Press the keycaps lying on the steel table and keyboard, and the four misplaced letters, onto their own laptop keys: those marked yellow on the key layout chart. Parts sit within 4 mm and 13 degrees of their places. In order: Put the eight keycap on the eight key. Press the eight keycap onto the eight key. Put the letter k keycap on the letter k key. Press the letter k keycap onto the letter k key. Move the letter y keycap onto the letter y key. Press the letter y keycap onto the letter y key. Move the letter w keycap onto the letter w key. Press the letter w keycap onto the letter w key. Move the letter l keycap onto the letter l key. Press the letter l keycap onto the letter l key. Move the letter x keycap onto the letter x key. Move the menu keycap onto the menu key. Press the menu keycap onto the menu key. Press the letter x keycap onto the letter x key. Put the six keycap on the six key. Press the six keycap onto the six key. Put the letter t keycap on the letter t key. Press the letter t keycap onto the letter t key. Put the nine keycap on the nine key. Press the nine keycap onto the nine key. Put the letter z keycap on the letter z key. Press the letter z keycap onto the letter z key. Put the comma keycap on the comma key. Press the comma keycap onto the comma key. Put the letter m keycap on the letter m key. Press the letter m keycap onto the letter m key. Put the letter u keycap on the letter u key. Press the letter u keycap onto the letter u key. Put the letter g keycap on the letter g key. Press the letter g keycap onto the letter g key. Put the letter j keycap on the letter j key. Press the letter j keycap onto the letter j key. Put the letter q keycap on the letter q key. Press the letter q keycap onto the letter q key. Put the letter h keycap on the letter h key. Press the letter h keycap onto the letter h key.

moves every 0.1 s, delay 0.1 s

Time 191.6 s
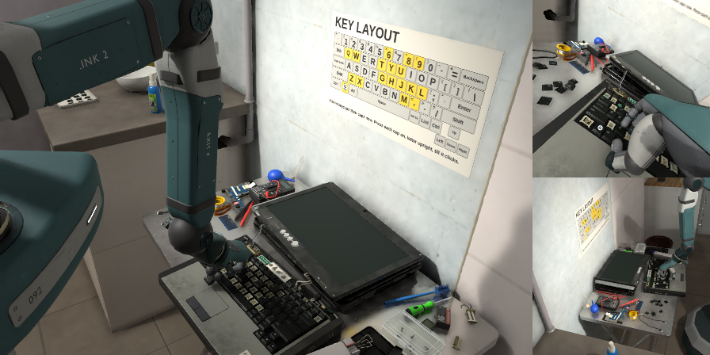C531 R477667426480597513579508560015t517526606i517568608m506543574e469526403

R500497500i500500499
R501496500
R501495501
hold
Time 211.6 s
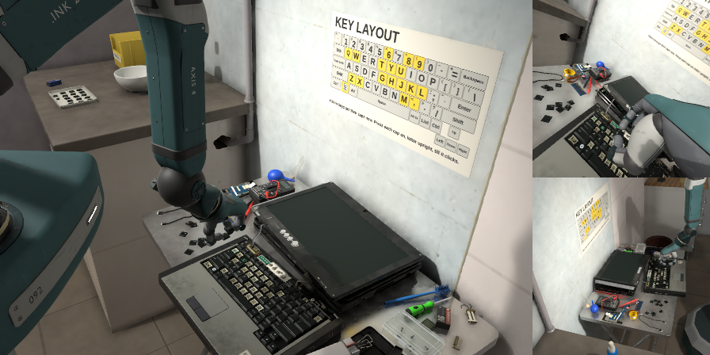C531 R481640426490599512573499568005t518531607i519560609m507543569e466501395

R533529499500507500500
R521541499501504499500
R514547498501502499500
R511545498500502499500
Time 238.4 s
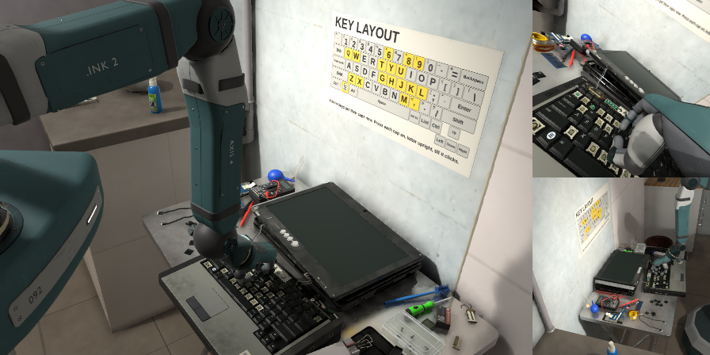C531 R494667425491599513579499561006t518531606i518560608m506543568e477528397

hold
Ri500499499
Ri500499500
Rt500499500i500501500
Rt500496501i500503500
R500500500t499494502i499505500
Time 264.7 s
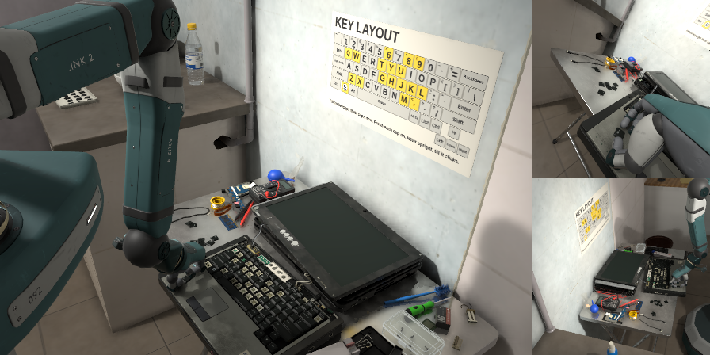C531 R456668425487599510559499581010t517529606i518564607m506543575e456531411

hold
Rt500502500i500495500
Rt500502500i500495500
Rt500499500i500499499m500500499
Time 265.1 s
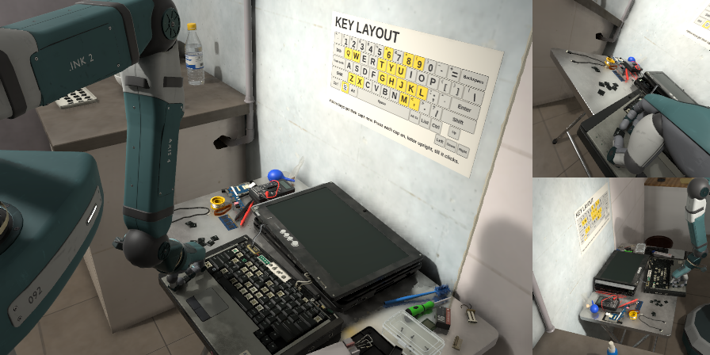C531 R456668425487599511559499581006t518531606i518560608m506543575e456531411

Ri500499499m500500497
Rt500500499
Rt500502500i500497500m500500497
Rm500500497
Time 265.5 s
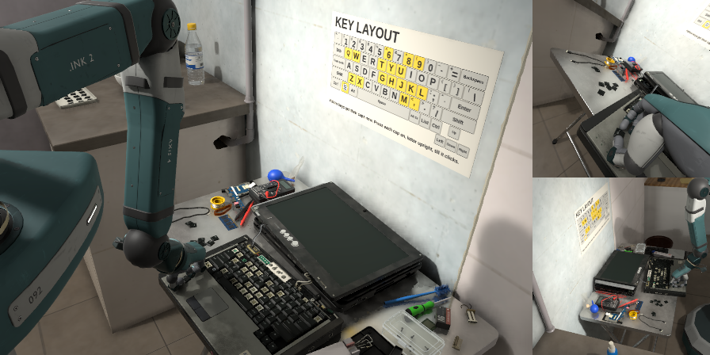C531 R456668425487599511559499581006t518530606i518560607m507544572e456531411

hold
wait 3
R500501500
R500498500
R500494500
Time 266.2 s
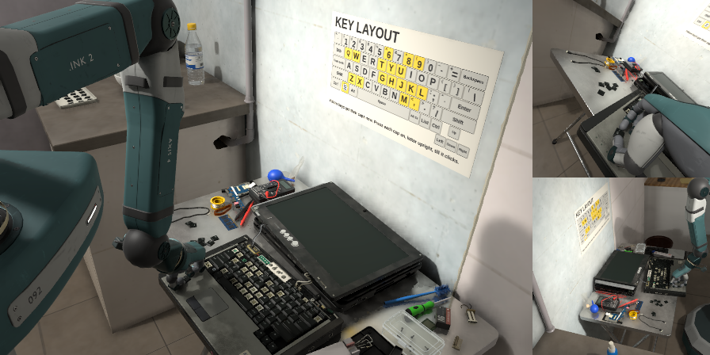C531 R456668425488599511559499581005t518531607i518560609m507544569e456531411

R500485500
R500479500
R500485500
R500495500
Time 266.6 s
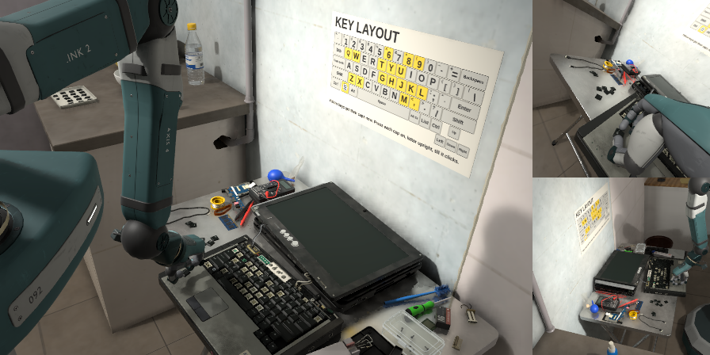C531 R456662425488599511559499581005t518531607i518560609m507544569e456525410

hold
hold
R502479500
R505459499500501500500
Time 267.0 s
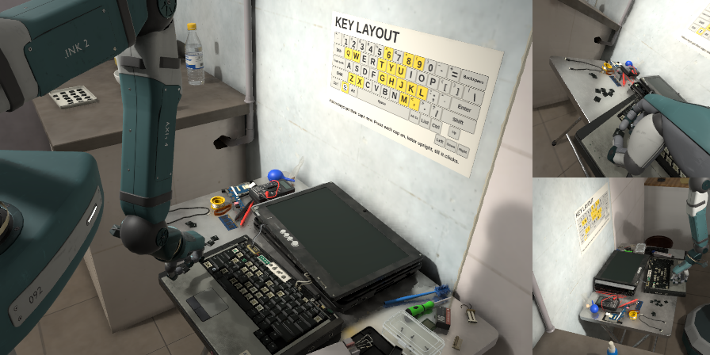C531 R456661425488599511559499581005t518531607i518560609m507544569e456523410

R510453497500503500500
R517459496499504499500
R530474495499506499500
R542489492498508498500
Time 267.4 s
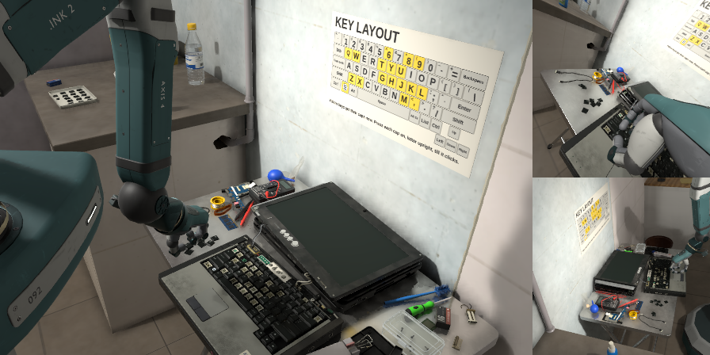C531 R461643424489599511562499578005t518531607i518560609m507544569e457504402

R548497491498509498500
R549500490498509498500
R549500490498509498500i501496498m500500499
R549501490498508498500
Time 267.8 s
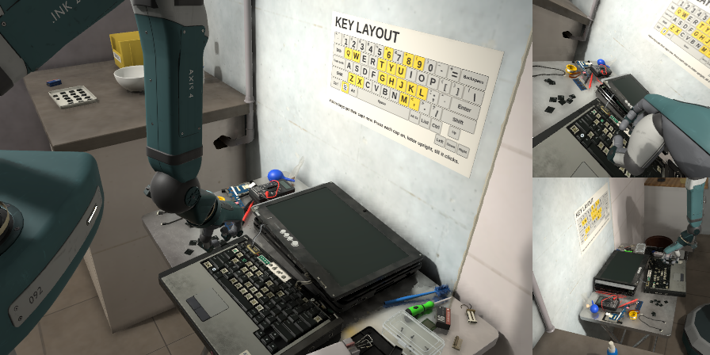C531 R480640420492599509572499570005t518531607i518560609m507544569e467500394

R547507490498507498500
R543515490498506498500
R531529492499504499500
R520541494499503499500
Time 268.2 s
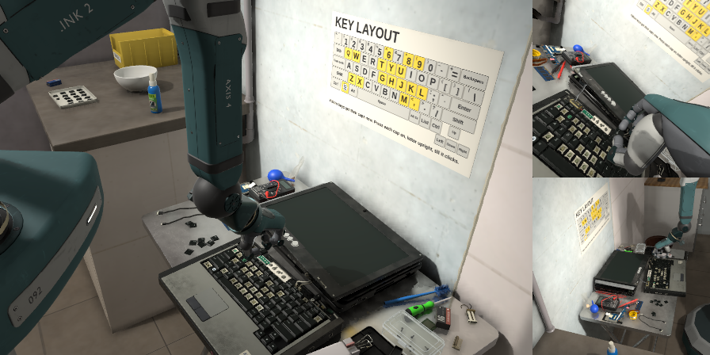C531 R500643417495600507579499562005t518531607i518560609m507544568e477504387

R513547496
R510544497500501499500
R505527497
hold
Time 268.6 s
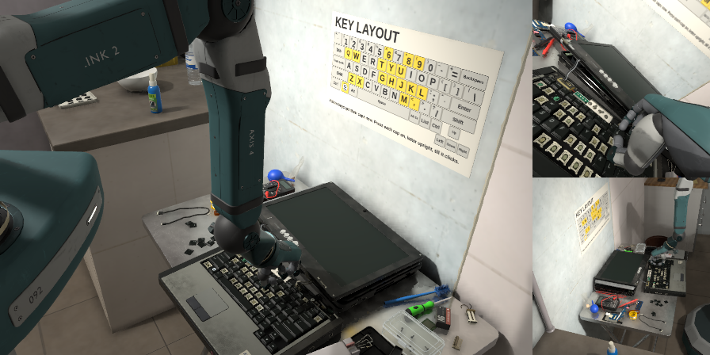C531 R507662415496600506581499559005t518531607i518560609m507544568e484522389

R500500499
hold
hold
hold
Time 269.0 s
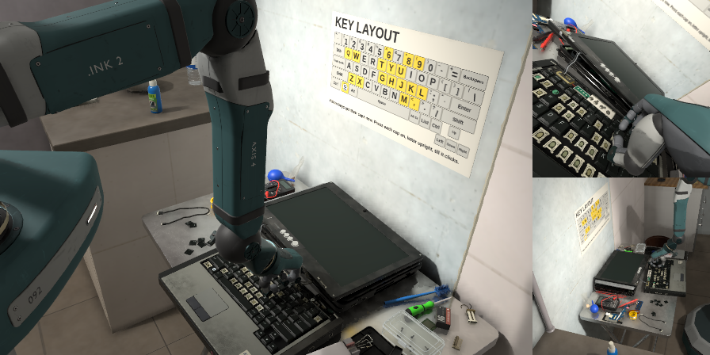C531 R507664415497600506581499559005t518531607i518560609m507544568e485524389

hold
R500503499499499499500
R501506499499498499500
R501506499
R500504500
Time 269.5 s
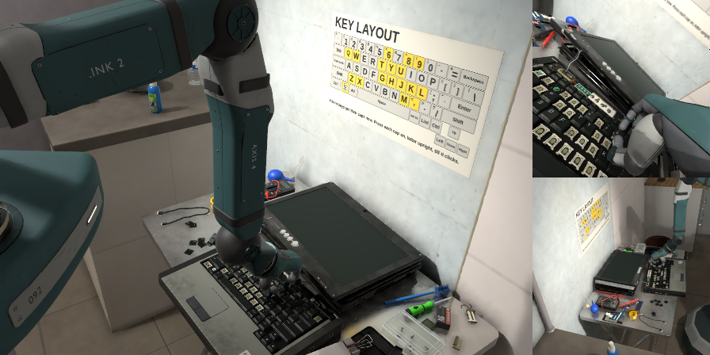C531 R507666414497600505580499560005t518531607i518560609m507544568e485526389

R500502500
hold
hold
R499500499
hold
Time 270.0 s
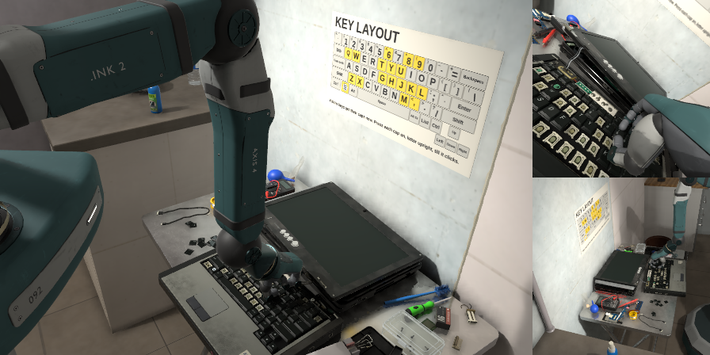C531 R507667414498600505580499560005t518531607i518560609m507544568e485527389

R499500500
hold
hold
Ri501497498
Rt500501500i500499500
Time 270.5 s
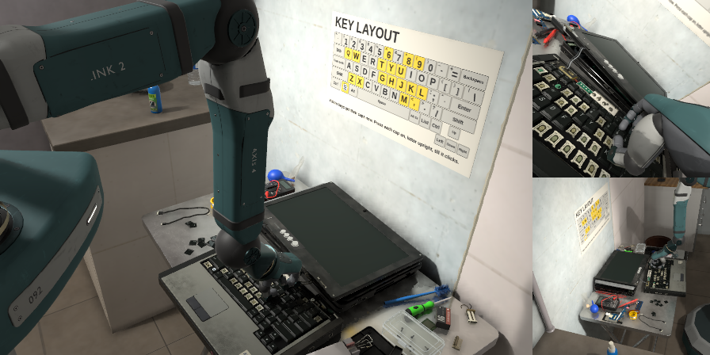C531 R507667414498600505580499560005t518531607i518560609m507544568e485527389

Rt500499500i500501500
Rt500496501i499504500
Rt500494501i500506500
Rt500495499i499508499m500500503
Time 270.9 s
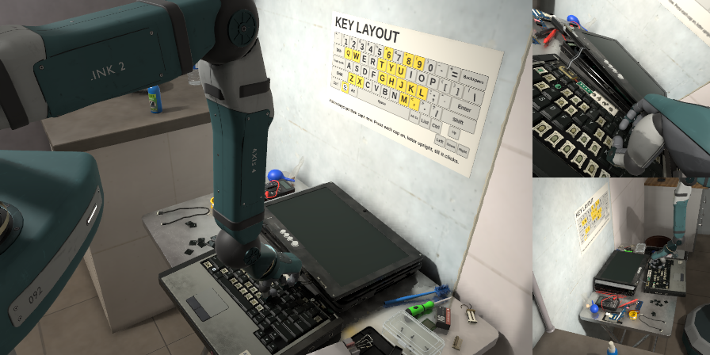C531 R507667414498600505580499560009t518529607i518562609m507544568e485527389

Ri499505499m500500504
Rt499500499m500500505
hold
hold
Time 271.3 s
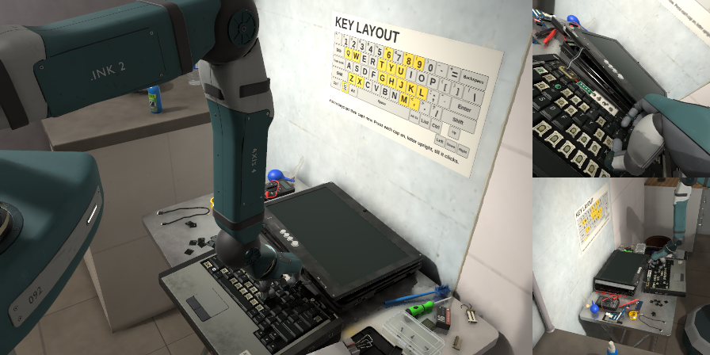C531 R507667414498600505580499560015t517526606i517568608m507543573e485527389

hold
R500496500
R499493499499500501500
R495495495497500504500
R493498492495501506500
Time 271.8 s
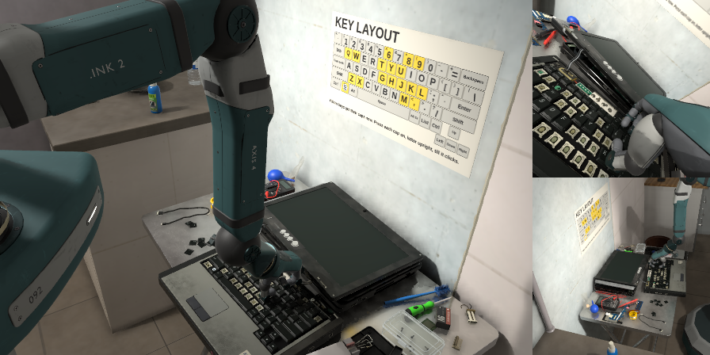C531 R507666414497600505580500560015t517526606i517568608m507543574e485525389

R495500494496501505500
hold
hold
hold
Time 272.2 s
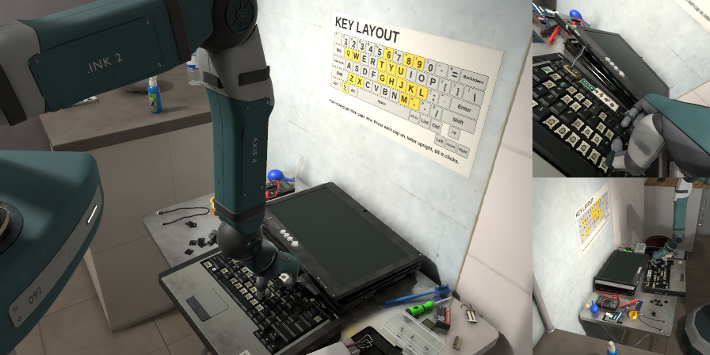C531 R504665412491600500580508559015t517526606i517568608m507543574e485523388

hold
R497503499
R495506499500499500500
R496505499
R499503500
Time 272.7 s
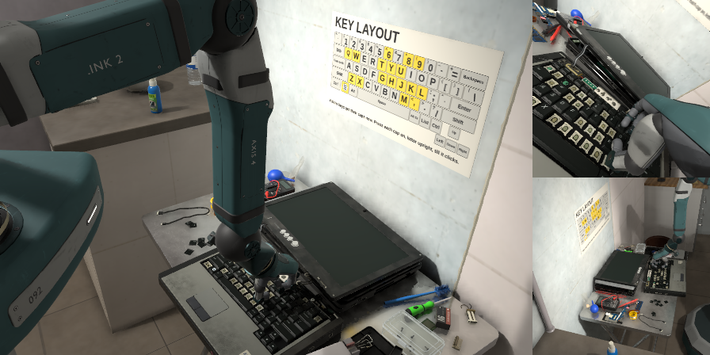C531 R503666412491600500580508560015t517526606i517568608m507543574e485524389

hold
R500501500
hold
R499501500
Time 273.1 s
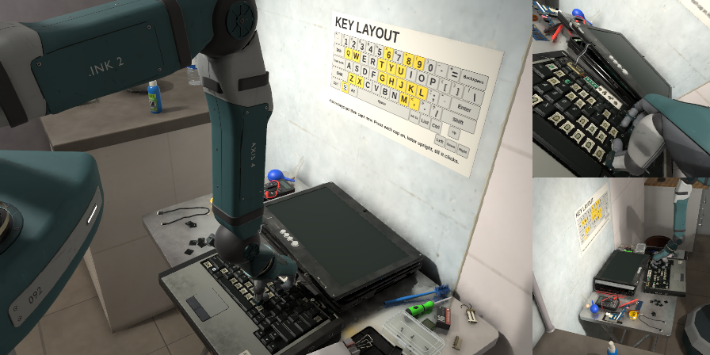C531 R503667412491600500580508560015t517526606i517568608m507543574e485525389

R499502500
hold
hold
R500499499
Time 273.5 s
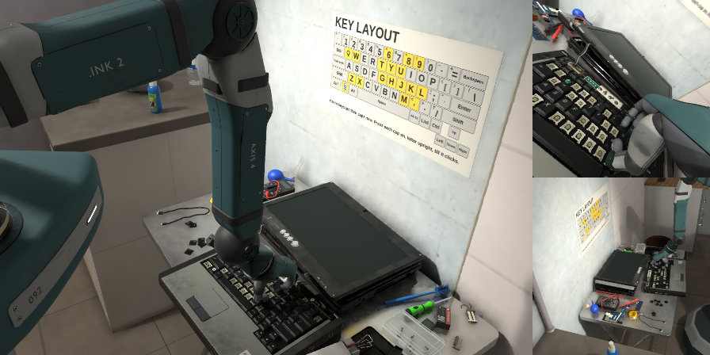C531 R503668412491600500580507560014t517526606i517568607m507543574e485525389

R500496500
R503494501
R505494501
hold
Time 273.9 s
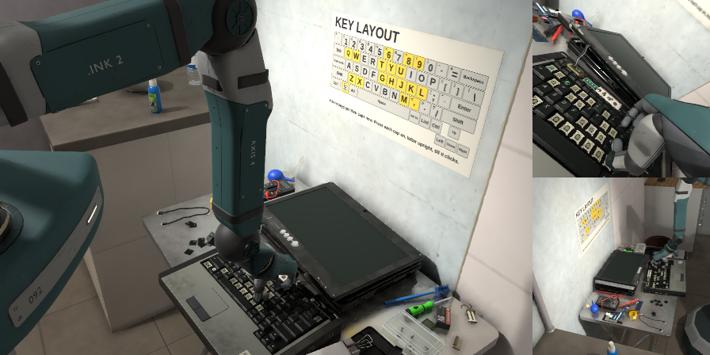C531 R503666412491600500580508560015t517526606i517568608m507543574e485524389

hold
hold
hold
hold
R488494515504500500500
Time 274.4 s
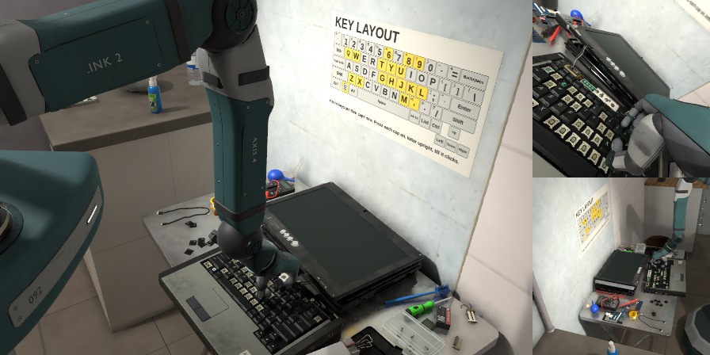C531 R504665412491600500580508560015t517526606i517568608m507543574e485523389

R476489531507499501500
R470492538508498501500
R469497539509498502500
R468500539509498502500
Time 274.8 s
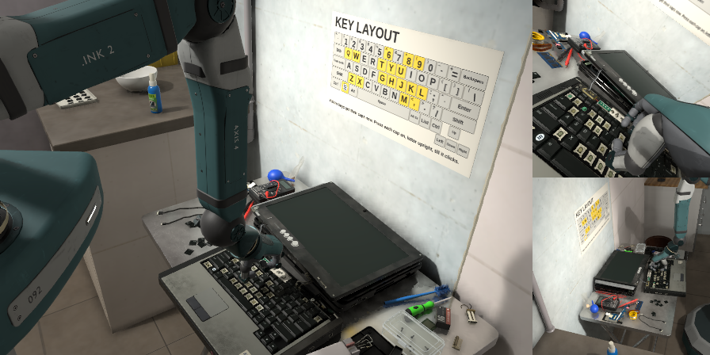C531 R494662425490599509579502562015t517526606i517568608m507543574e478522395

R467500539509498503500
R467500540509498503500
R468500540509498504500
R468500540509499505500
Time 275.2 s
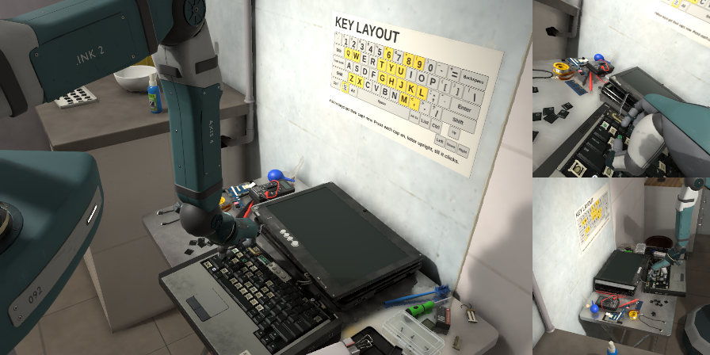C531 R481662443485596522577497564015t517526606i517568608m507543574e467525404

R468500539509499505500
R468500538508499505500
R468500538508499506500
R468500539509499506500
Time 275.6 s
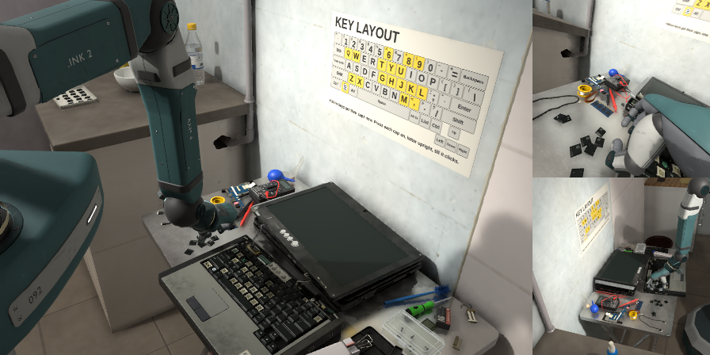C531 R467662461477592533576495565015t517526606i517568608m507543574e456529411

R468502539509499506500
R469509537508499506500
R473515532506500506500
R484511519504500504500
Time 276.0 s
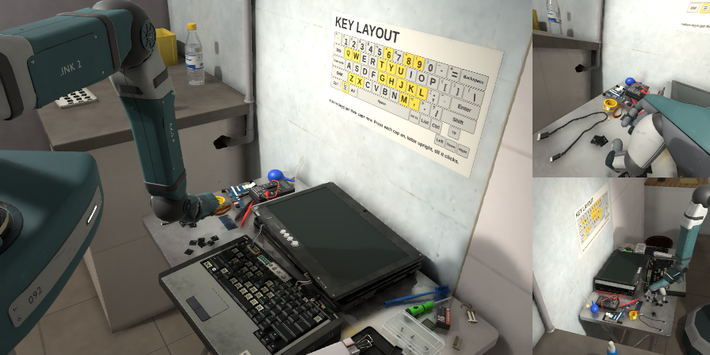C531 R454665478469585543576495565015t517526606i517568608m507543574e446536415

R494504506
hold
hold
hold
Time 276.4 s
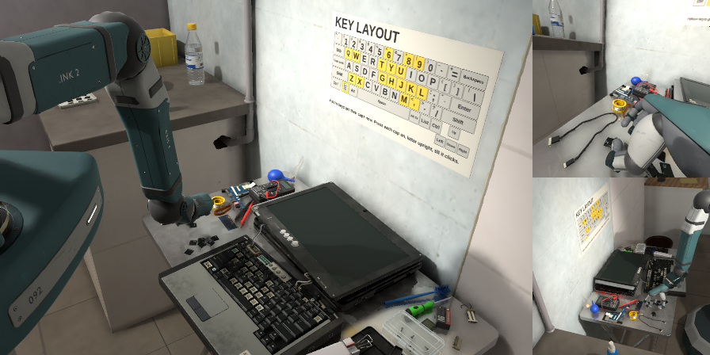C531 R451667481467583545576495565015t517526606i517568608m507543574e443541416

hold
hold
R497507504
R493514508500499500500
R493516507500499500500
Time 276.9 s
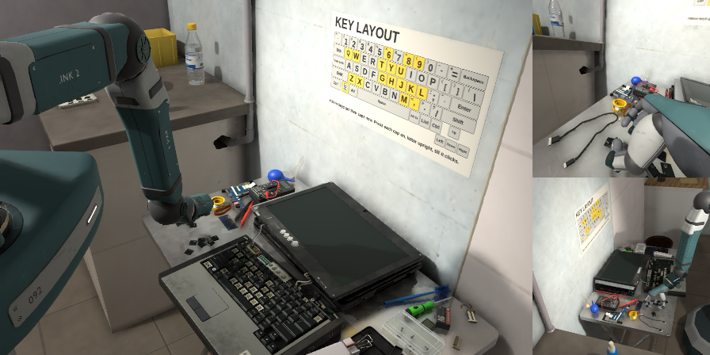C531 R450668482467583545576495565015t517526606i517568608m507543574e443542416

R495514505500499500500
R498511502
R500508501
R500504500
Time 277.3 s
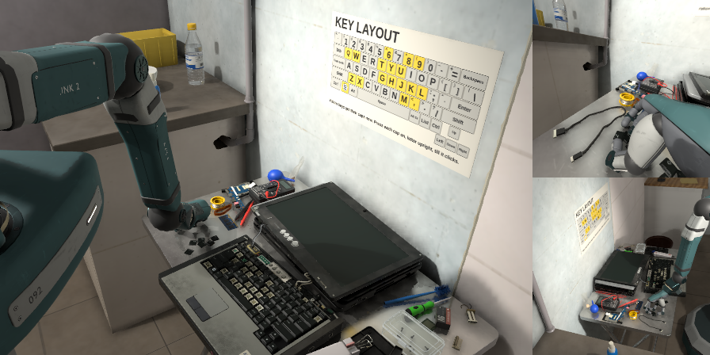C531 R448674484466583545575495566015t517526606i517568608m507543574e441549416

hold
Rt499499501
hold
Rt500504501i501495500
hold
Ri501495500
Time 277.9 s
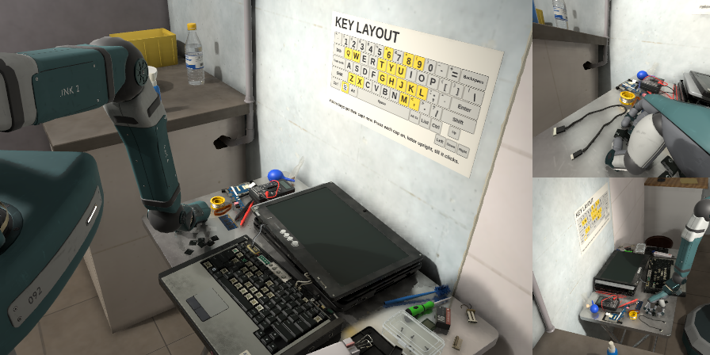C531 R448675484466583545575495566013t518527606i517567608m507543574e441550416

Ri500495500
Ri500495500
Rt499502500i500495500
Rt499503500i501495500
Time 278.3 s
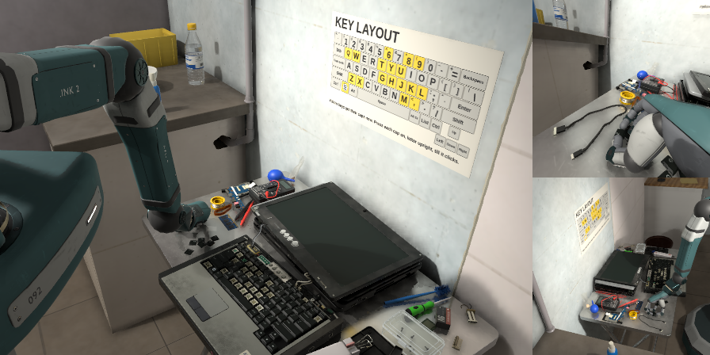C531 R448675484466583545575495566006t519531606i518561608m507543574e441550416

Rt499500500i500499499
Rt499502499i501497498m500500498
Rm500500497
Rt499503499i501496498m500500497
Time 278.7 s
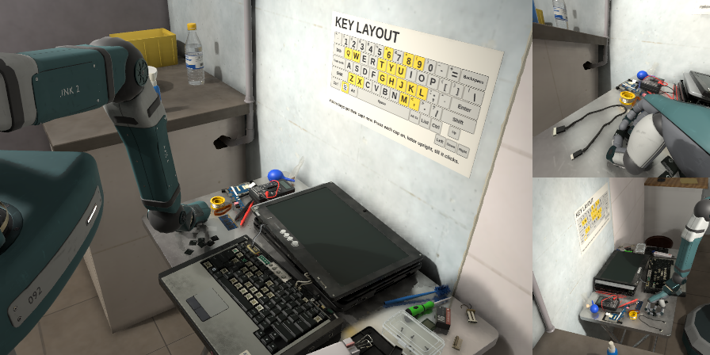C531 R448675484466583545575495566005t519531606i518559608m507543573e441550416

Rm500500497
hold
Rm500500497
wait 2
R501501500499499499500m500501498
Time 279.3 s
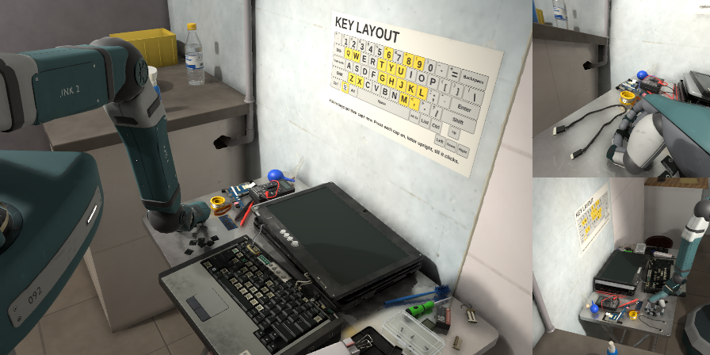C531 R448675484466583545575495566005t519532606i518560608m507544568e441550416

R501501499496496496500
R500501498492493493500
R500501496491491492500
R500501496491490491500
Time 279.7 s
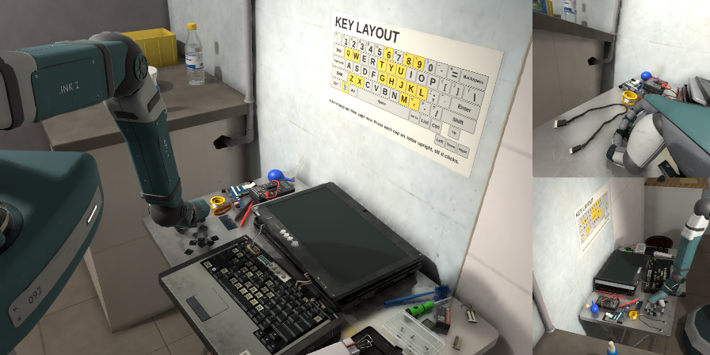C531 R448675484469588536569495572005t520532606i518560608m507545566e441548416

R500501496491489491500
R500501497491489491500
R500501497492488491500
R499501497493489492500
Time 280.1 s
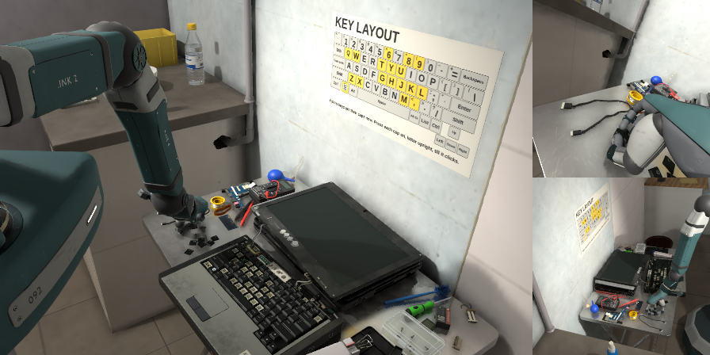C531 R448675482477595519556497583005t519532606i518560608m507545566e441544416

R499501497496493495500
hold
hold
hold
Rt499501500i500497499
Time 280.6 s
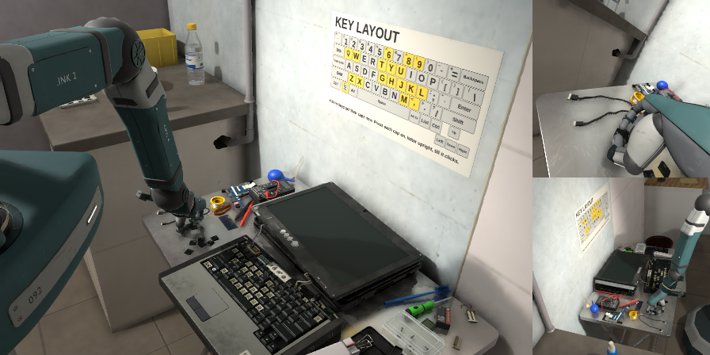C531 R448675481481597513548498587005t519532606i518560608m507545566e441543417

Rt501500500i500499500
Rt500497500i500502500
Rt500495501i500505500
Rt499493501i499509500m500500502
Rt498492502i499509500m500499505
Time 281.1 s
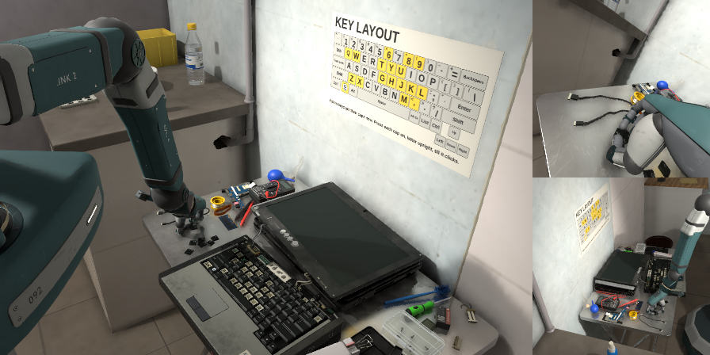C531 R448675481481597513548498587007t519531606i518561608m507545566e441543417

Rt498492501i499507499m500500505
Rt497494500i499502499m500499505
Ri500499500m500500504
Ri500498500
